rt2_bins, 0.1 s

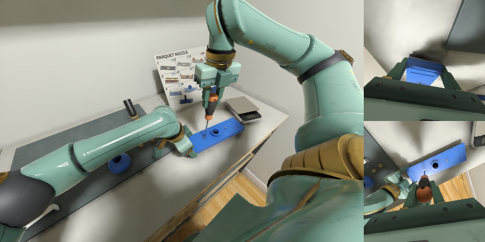R 391 -319 218, -1 0 -100, -33 -94 1, 31. L 400 -241 26, -7 -43 -90, 99 -15 0, 79. Base. Head -37 44. Camera 189 -49 449, 57 -43 -70, -60 -80 0

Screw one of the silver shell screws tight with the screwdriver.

0 128 128 128 128 128 170 204 128 128 128 128 128 128 94 128 128 128 128 128
